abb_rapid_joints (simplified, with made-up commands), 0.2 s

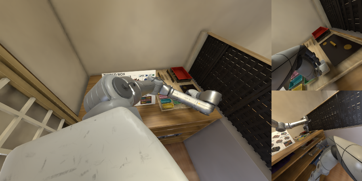R joints -60 5 10 138 91 -68 -27, 138 -166 56, 0 85 -52, 99 8 14, 104, tips 9 -10 133, 25 112 135, 6 113 135, -11 113 131. L joints 46 34 -59 88 21 -110 121, 674 280 81, 3 8 -100, -32 -94 -9, 14, tips 16 -35 134, 26 -65 135, 7 -65 135, -11 -43 71. Torso joints 847. Base. Head 64 48. Camera 86 71 694, 29 60 -75, 90 -43 0
T_ROB_R: MoveAbsJ [-59.7,5.0,9.5,137.9,91.0,-68.1,-27.4], v10, fine, tool0;
T_ROB_R: g_MoveTo 103.7;
T_ROB_R: Set_thumb [8.8,-10.0,133.1];
T_ROB_R: Set_index [24.9,112.3,134.9];
T_ROB_R: Set_middle [6.5,112.7,135.3];
T_ROB_R: Set_ring [-11.4,113.1,131.3];
T_ROB_L: MoveAbsJ [45.5,34.3,-58.6,88.4,21.5,-110.2,121.5], v10, fine, tool0;
T_ROB_L: g_MoveTo 13.6;
T_ROB_L: Set_thumb [16.0,-35.3,134.4];
T_ROB_L: Set_index [25.7,-65.3,135.4];
T_ROB_L: Set_middle [6.8,-65.0,135.1];
T_ROB_L: Set_ring [-10.7,-43.3,71.2];
Set_torso [847.5];
Set_base [0.0,0.0,0.0];
Set_head [64.3,48.4];

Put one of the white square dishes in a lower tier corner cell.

T_ROB_R: Set_thumb [8.8,-9.9,133.1];
T_ROB_R: Set_index [24.9,112.2,134.9];
T_ROB_R: Set_middle [6.5,112.7,135.4];
T_ROB_R: Set_ring [-11.4,113.0,131.4];
T_ROB_L: MoveAbsJ [45.2,33.6,-58.8,87.0,21.0,-109.7,122.1], v50, fine, tool0;
T_ROB_L: Set_thumb [15.9,-35.5,134.4];
T_ROB_L: Set_ring [-10.7,-43.3,70.6];
Set_base [-0.1,0.1,0.0];
